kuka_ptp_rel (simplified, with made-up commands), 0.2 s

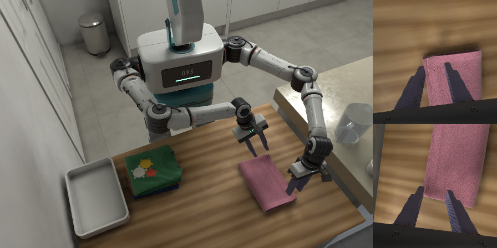R joints 94 -12 -97 81 -101 62 94, 417 233 912, 24 36 -90, 10 -93 -35, 45. L joints 89 40 -94 63 -83 78 29, 604 298 875, 8 -13 -99, 12 -98 14, 40. Torso joints 338. Base. Camera 1001 -236 1952, -61 16 -78, 28 96 -2

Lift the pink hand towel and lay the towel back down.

R: PTP_REL {A1 -0.01, A2 0.05, A3 0.00, A4 0.04, A5 0.00, A6 -0.02, A7 -0.01}
L: PTP_REL {A1 0.00, A2 -0.05, A3 -0.01, A4 -0.04, A5 -0.01, A6 0.01, A7 0.01}
SET_base({forward 0.0, left 0.0, turn_left -0.16})
